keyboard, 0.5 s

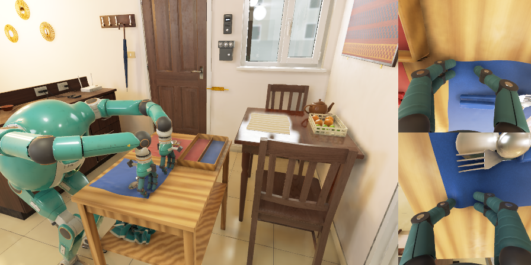R -221 579 747, 0 100 0, 31 -1 95, 33, tips 0 -26 145, 12 24 146, -12 25 147. L -161 579 915, 1 100 -1, -31 -1 -95, 33, tips 0 26 145, 12 -24 146, -12 -25 146. Base. Camera 1356, 0 39 92, 100 1 0

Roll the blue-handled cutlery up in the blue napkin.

R> d1 w6 x15 thumb 0 5 0 index 0 -5 0 middle 0 -6 0 L> a2 s5 x15 thumb 0 -5 0 index 0 5 0 middle 0 5 0
